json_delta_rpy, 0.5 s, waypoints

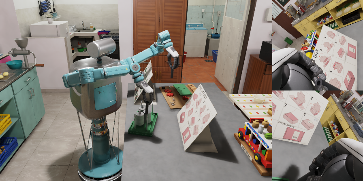R 587 17 236, -1 -2 -100, 100 9 -1, 9, tips 16 35 124, 24 59 126, 6 59 125. L 532 311 389, 0 0 -100, -100 0 0, 9, tips 15 -34 125, 24 -58 125, 7 -58 126. Base. Camera 1448 -825 854, -69 60 -41, 66 75 -1

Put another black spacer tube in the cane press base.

{"right": {"position": {"x": -0.6, "y": 0.2, "z": -8.3}, "rotation": {"roll": 2.9, "pitch": -1.8, "yaw": -0.1}, "grip": 0.00, "thumb": {"thumb_x": 1.0, "thumb_y": 8.9, "thumb_z": -2.5}, "index": {"index_x": -1.1, "index_y": -4.9, "index_z": -1.5}, "middle": {"middle_x": 0.6, "middle_y": -3.7, "middle_z": -1.3}}, "left": {"position": {"x": 0.1, "y": 0.0, "z": 0.0}, "grip": 0.00, "thumb": {"thumb_x": -0.4, "thumb_y": -7.3, "thumb_z": -2.0}, "index": {"index_x": -0.9, "index_y": 3.5, "index_z": -1.1}, "middle": {"middle_x": -0.3, "middle_y": 4.4, "middle_z": -2.0}}, "base": {"forward": -0.2, "left": 0.2, "turn_left": 0.0}}
